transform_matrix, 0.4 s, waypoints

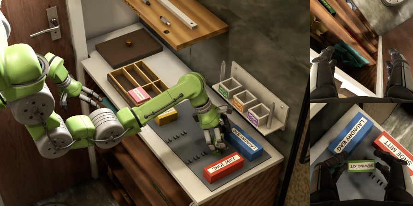R 672 -291 858, 34 -31 -89, -67 -74 0, 62, tips 18 -40 146, 18 38 146, -18 44 147, -18 -44 147. L 349 204 771, 37 1 -93, -70 66 -27, 126, tips 18 74 147, 18 -74 147, -18 -74 147, -18 74 147. Base. Camera -105 -1255 2152, 35 65 -68, 88 -48 -1
right matrix: 0.655 -0.673 0.343 0.672 -0.597 -0.739 -0.311 -0.291 0.463 -0.001 -0.886 0.858; gripper: 0.062; thumb: 0.018 -0.040 0.146; index: 0.018 0.038 0.146; middle: -0.018 0.044 0.147; ring: -0.018 -0.044 0.147
left matrix: -0.607 -0.704 0.369 0.349 -0.754 0.657 0.012 0.204 -0.250 -0.271 -0.930 0.771; gripper: 0.126; thumb: 0.018 0.074 0.147; index: 0.018 -0.074 0.147; middle: -0.018 -0.074 0.147; ring: -0.018 0.074 0.147
base: 0.000 0.000 0.000

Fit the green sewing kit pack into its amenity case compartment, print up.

right matrix: 0.655 -0.674 0.342 0.672 -0.597 -0.739 -0.311 -0.291 0.463 -0.001 -0.886 0.867; gripper: 0.068; thumb: 0.018 -0.041 0.147; index: 0.018 0.042 0.146; middle: -0.018 0.040 0.147; ring: -0.018 -0.041 0.147
left matrix: -0.607 -0.704 0.369 0.349 -0.754 0.657 0.013 0.205 -0.251 -0.270 -0.929 0.771
